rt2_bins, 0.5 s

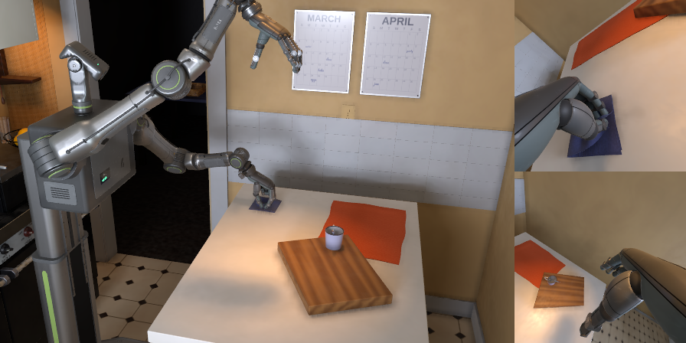R 708 56 1666, 0 0 -100, 100 0 0, 114, tips 18 -13 147, 25 124 148, 5 125 149, -15 125 145, -33 123 122. L 569 536 934, -1 -1 -100, -97 -24 2, 2, tips 18 -47 147, 27 -66 148, 7 -67 148, -12 -48 77, -26 -47 70. Camera 1033 -1508 1992, -22 89 -39, 97 24 1

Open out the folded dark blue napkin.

0 128 128 128 128 128 128 0 128 128 128 128 128 128 128 128 128 128 128 128 128 128 128 129 128 138 128 128 128 255 128 122 126 127 131 127 128 131 127 128 128 125 128 127 124
